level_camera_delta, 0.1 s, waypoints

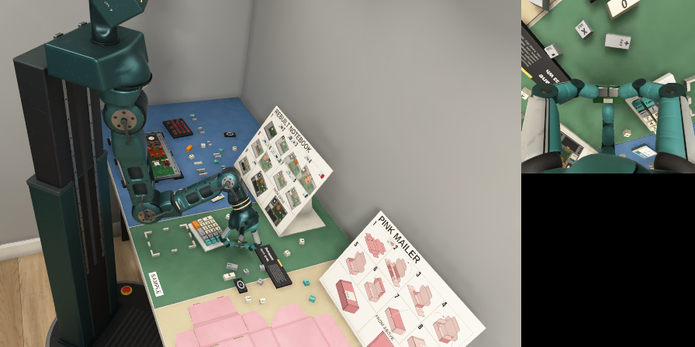R 85 1103 1048, 0 100 0, -83 0 56, 29, tips 0 -24 136, 21 12 136, -17 10 134. Base. Camera 1139, 8 61 79, 99 -14 0

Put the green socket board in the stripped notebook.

R496498501500500499486t500503499i497496498m499500500 B465501476
